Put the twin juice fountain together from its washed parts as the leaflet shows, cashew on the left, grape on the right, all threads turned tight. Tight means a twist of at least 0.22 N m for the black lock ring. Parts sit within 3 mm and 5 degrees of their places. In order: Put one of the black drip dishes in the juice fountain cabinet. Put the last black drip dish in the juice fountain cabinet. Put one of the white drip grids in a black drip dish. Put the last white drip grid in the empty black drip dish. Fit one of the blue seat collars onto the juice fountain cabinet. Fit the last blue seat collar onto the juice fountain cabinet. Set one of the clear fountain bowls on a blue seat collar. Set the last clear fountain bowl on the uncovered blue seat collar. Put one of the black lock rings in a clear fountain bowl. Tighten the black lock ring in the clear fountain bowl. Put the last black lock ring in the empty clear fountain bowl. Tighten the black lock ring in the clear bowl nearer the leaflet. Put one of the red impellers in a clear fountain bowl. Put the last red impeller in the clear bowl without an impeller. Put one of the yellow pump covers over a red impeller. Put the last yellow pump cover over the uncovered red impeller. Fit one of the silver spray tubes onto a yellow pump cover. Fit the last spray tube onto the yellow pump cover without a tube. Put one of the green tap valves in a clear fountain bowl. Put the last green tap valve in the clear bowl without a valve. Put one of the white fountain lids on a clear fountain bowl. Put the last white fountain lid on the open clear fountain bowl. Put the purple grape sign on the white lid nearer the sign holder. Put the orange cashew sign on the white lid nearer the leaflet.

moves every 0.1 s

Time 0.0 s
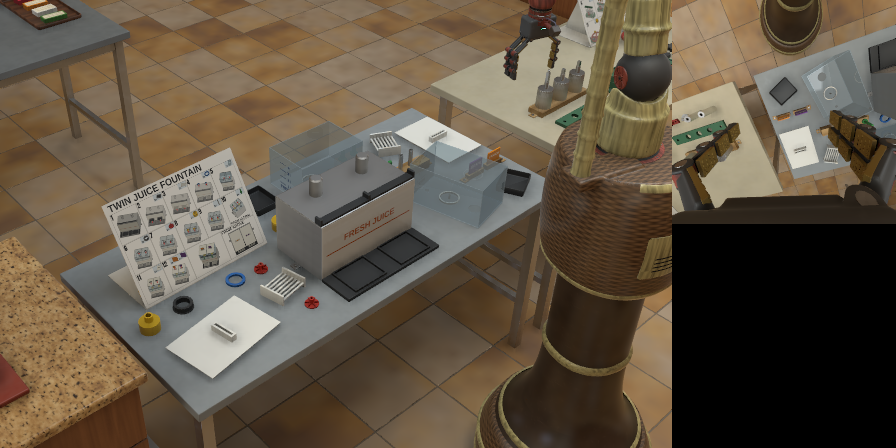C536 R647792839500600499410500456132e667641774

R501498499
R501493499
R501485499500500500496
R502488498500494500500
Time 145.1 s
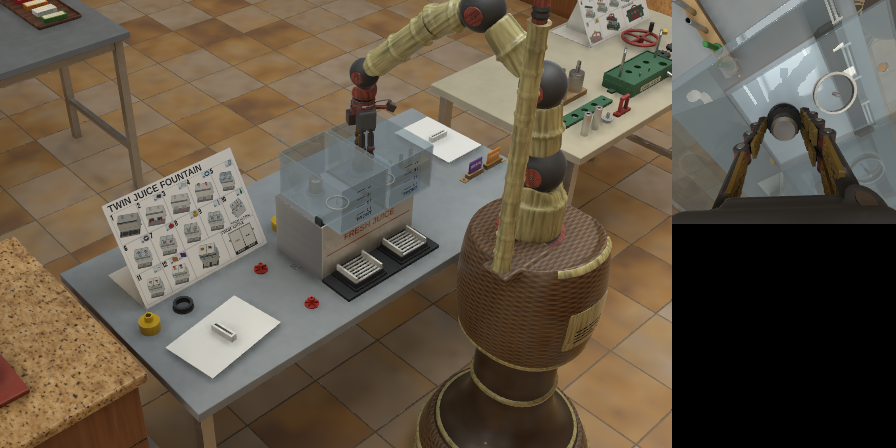C536 R523836788500600499526499403053e591700743

R501499500500522500490
R501499500501539501500
R501499500500547501500
R501499500500549501500
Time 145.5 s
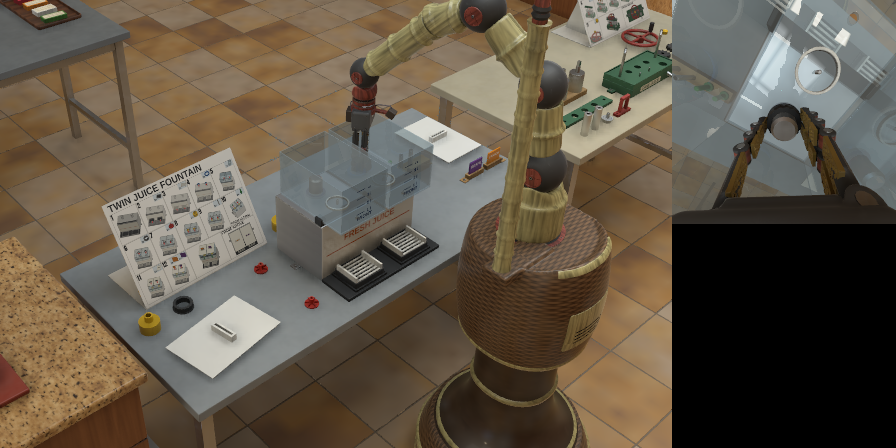C536 R523836788500600499469499405053e591700743

R501499499501549500500
R501499499500548500500
R501499499500548500500
R501499499500548500500
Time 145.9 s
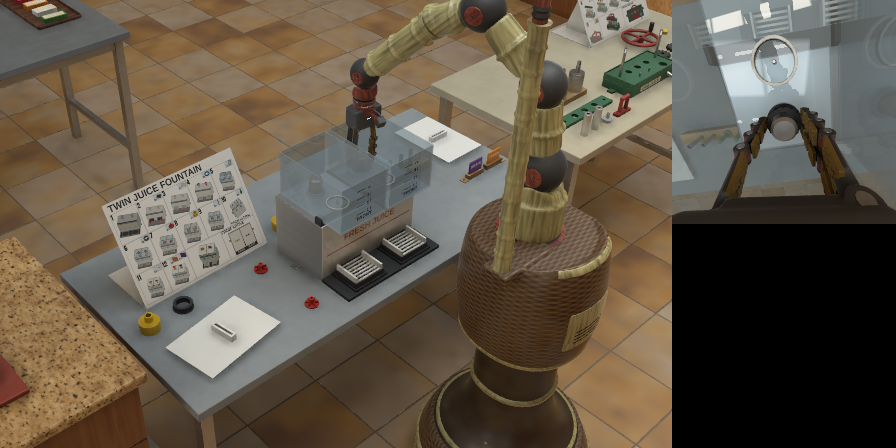C536 R523836788500600500414500449053e591700743

R501499499500549500500
R501499499500544500510
R501499499500526500507
R501499499500509500500
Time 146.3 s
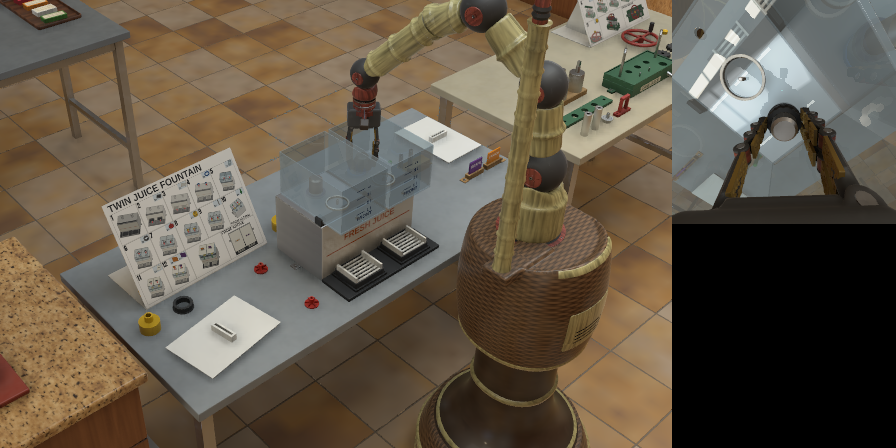C536 R523837788500600500400500497053e591700743

hold
hold
R501499500
R501498501500495500500
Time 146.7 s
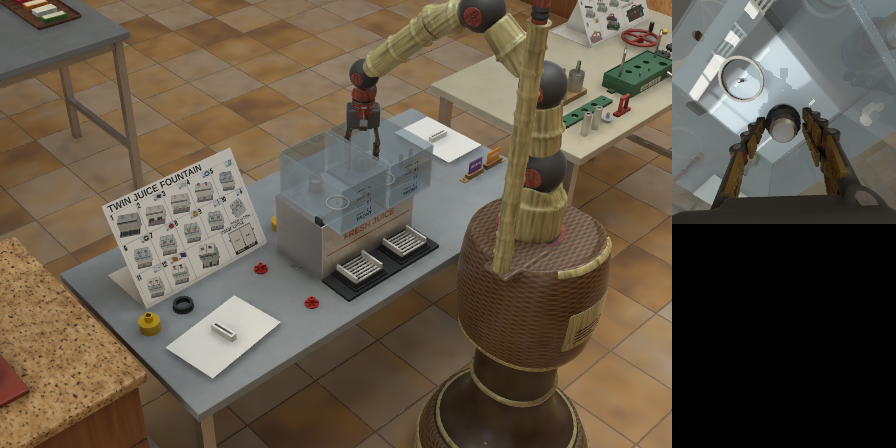C536 R523837788500600500400500497060e591700743

R502498501500478500500
R502498500500461500500
R502498499500453500500
R501498500500451500500
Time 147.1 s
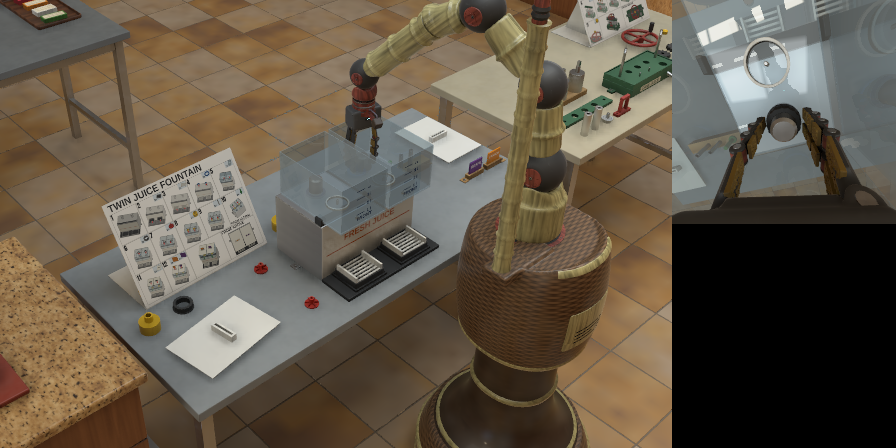C536 R523837788500600500418500443060e591700743

R501498500500451501500
R501498500500452501500
R502498500501452500500
R502499500501451500500
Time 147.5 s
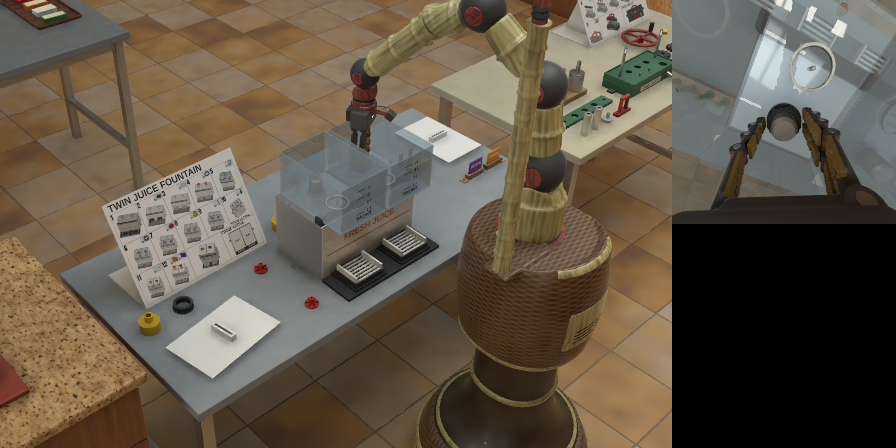C536 R523837788500600500476500403060e591700743

R501499500500451500500
R501498500500457500486
R501498500500474500500
hold
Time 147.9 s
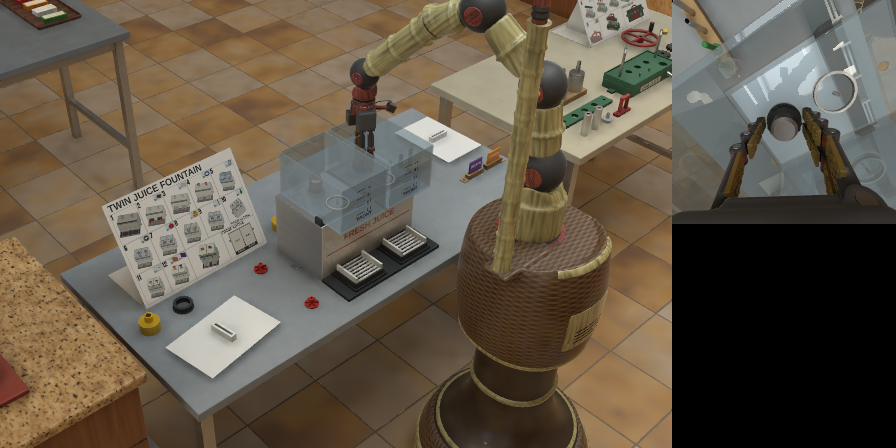C536 R523837788500600499526499404060e591700743

hold
hold
hold
R502498500500500500500
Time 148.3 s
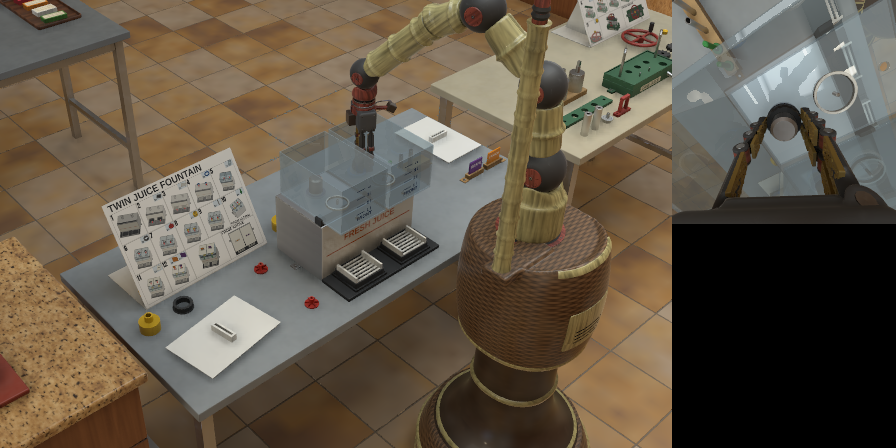C536 R523837788500600500526500403053e591700743

hold
R502499500500504500490
R502499500500522500500
R502499500500540500500
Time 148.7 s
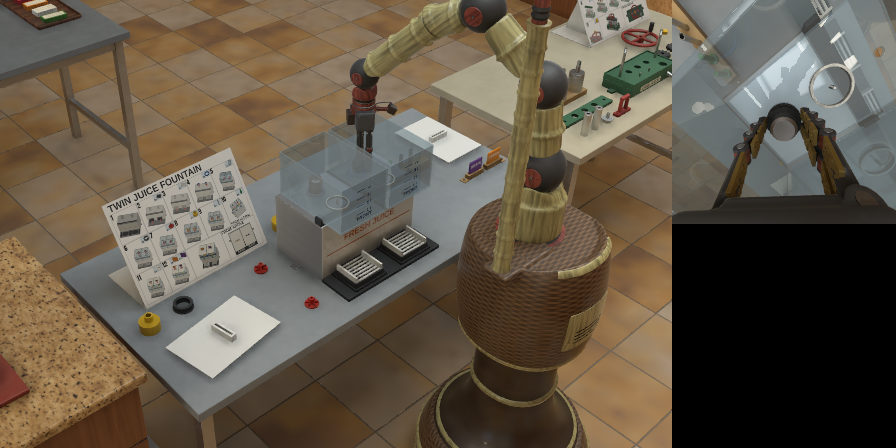C536 R523837788500600500504500400053e591700743

R502499500499547500500
R502499500499548501500
R502499500499548501500
R501499500499549501500
